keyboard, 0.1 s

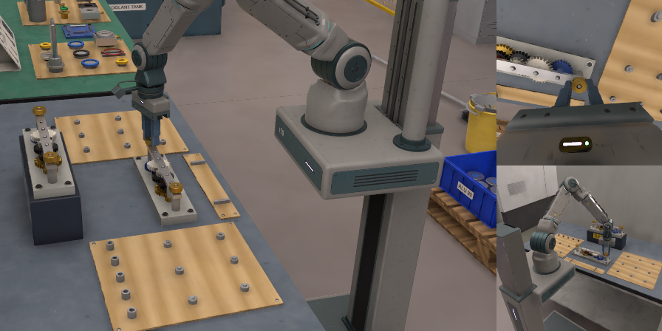R -210 791 1664, 0 100 0, -62 0 79, 29. Base. Camera 870, 2 46 89, 100 -5 0

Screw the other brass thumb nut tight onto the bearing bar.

> e12 x29
